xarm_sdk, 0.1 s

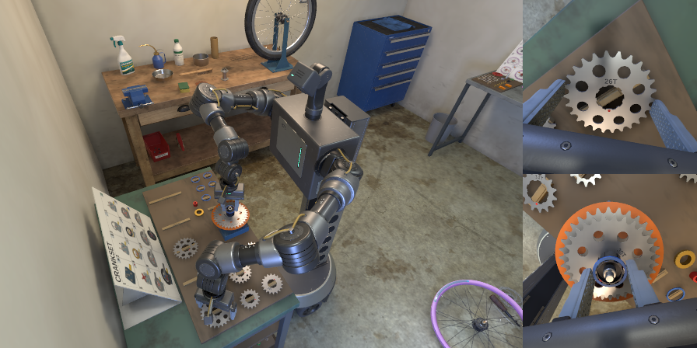R 415 56 982, 0 0 -100, 91 -42 0, 41. L 585 375 881, 0 -1 -100, 73 -68 0, 107. Base. Camera 673 812 1905, -34 -65 -68, -91 42 4
right.set_servo_cartesian([415.1, 55.7, 981.8, 179.9, 0.2, 65.1])
right.set_gripper_position(313)
left.set_servo_cartesian([585.3, 374.6, 881.0, 179.8, 0.2, 46.9])
left.set_gripper_position(826)
base.move(0.0, 0.0, 0.0)

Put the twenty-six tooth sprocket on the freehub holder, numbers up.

right.set_servo_cartesian([415.3, 55.9, 978.6, 179.9, 0.2, 65.1])
right.set_gripper_position(217)
left.set_servo_cartesian([585.3, 374.6, 881.1, 179.7, 0.2, 46.9])
left.set_gripper_position(726)
